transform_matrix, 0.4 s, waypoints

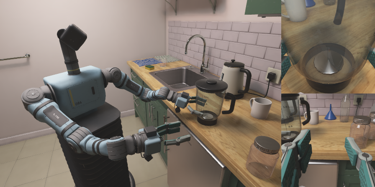R 605 120 152, 40 92 -6, 92 -40 0, 56. L 524 451 69, 88 38 -27, 39 -92 0, 118. Camera 877 -283 545, -69 58 -43, 67 74 -7
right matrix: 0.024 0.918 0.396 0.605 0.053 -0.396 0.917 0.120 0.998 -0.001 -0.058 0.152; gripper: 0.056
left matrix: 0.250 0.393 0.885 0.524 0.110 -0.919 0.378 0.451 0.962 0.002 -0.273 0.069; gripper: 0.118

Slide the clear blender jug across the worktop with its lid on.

right matrix: 0.023 0.918 0.397 0.605 0.053 -0.397 0.916 0.120 0.998 0.000 -0.058 0.152
left matrix: 0.176 0.748 0.640 0.476 0.206 -0.664 0.719 0.495 0.963 0.005 -0.270 0.068; gripper: 0.108
